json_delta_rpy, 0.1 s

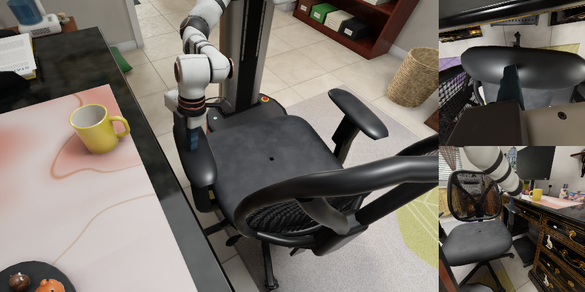R 415 -520 731, 11 -13 -98, -98 -16 -9, 0. Camera 803 -657 1227, -54 32 -78, 49 87 1

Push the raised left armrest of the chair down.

{"arm": {"position": {"x": -0.5, "y": 0.2, "z": -5.5}}}
